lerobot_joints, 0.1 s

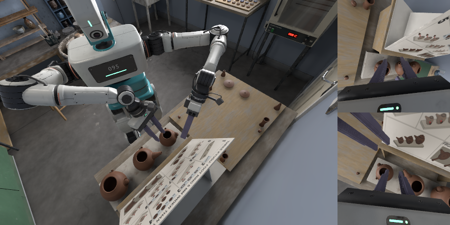R joints 121 7 -113 102 -84 52 58, 453 86 186, 33 26 -91, 61 -79 0, 36. L joints 100 69 -97 114 -77 54 91, 495 198 196, 35 -50 -79, 64 -49 59, 48. Torso joints 367. Base. Camera 766 70 836, -53 13 -84, 37 93 -9
{"right_j1.pos": 121.0, "right_j2.pos": 6.6, "right_j3.pos": -112.5, "right_j4.pos": 102.3, "right_j5.pos": -84.0, "right_j6.pos": 52.2, "right_j7.pos": 57.8, "right_grip.pos": 28, "left_j1.pos": 100.5, "left_j2.pos": 69.0, "left_j3.pos": -96.7, "left_j4.pos": 113.7, "left_j5.pos": -77.3, "left_j6.pos": 54.4, "left_j7.pos": 90.8, "left_grip.pos": 38, "t1.pos": 367.2, "forward.pos": 0.0, "left.pos": 0.0, "turn_left.pos": 0.0}

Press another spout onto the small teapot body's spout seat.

{"right_j1.pos": 120.7, "right_j2.pos": -2.5, "right_j3.pos": -113.9, "right_j4.pos": 99.3, "right_j5.pos": -86.7, "right_j6.pos": 52.6, "right_j7.pos": 72.0, "right_grip.pos": 28, "left_j1.pos": 103.6, "left_j2.pos": 73.4, "left_j3.pos": -96.2, "left_j4.pos": 112.7, "left_j5.pos": -77.9, "left_j6.pos": 61.6, "left_j7.pos": 86.2, "left_grip.pos": 38, "t1.pos": 367.9, "forward.pos": 0.0, "left.pos": -0.1, "turn_left.pos": 0.0}
